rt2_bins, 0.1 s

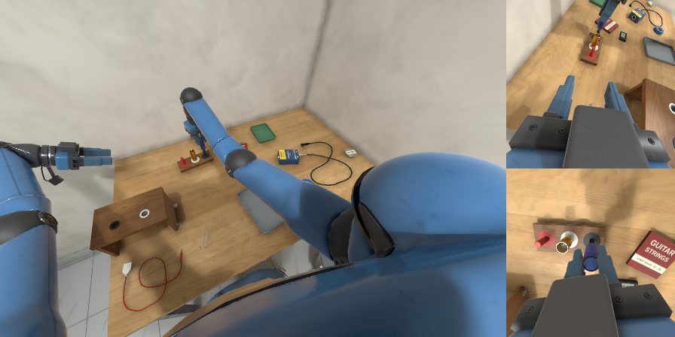R 751 -86 903, 15 5 -99, 28 -96 -1, 24. L 728 258 976, 8 -85 -51, -98 -16 12, 50. Base. Camera 99 -34 1438, 56 -28 -78, -45 -89 0

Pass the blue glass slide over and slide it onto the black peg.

0 128 128 127 127 128 128 255 128 128 128 128 128 128 119 128 128 128
